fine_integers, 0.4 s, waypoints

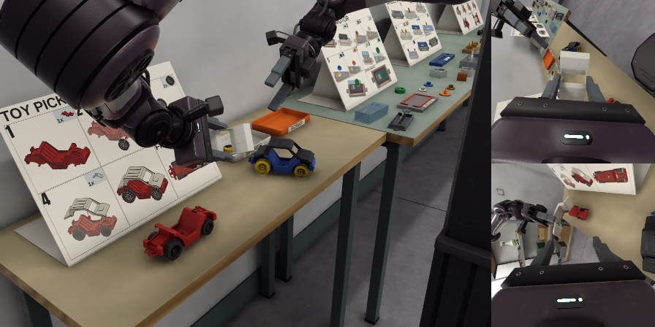R 361 -110 225, -1 85 -52, 27 -50 -82, 76. L 346 74 183, 4 -87 -49, -52 41 -75, 49. Base. Camera -191 672 536, 56 -70 -45, -78 -62 -2
36150,-11010,22455,-21051,-2946,-1574,7582,34563,7400,18283,7029,-24245,14286,4881,0,0,0

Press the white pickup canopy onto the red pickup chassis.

35112,-12598,22855,-22323,-3991,-1826,7582,34104,9589,16783,12191,-24308,8946,3242,2,-17,-3
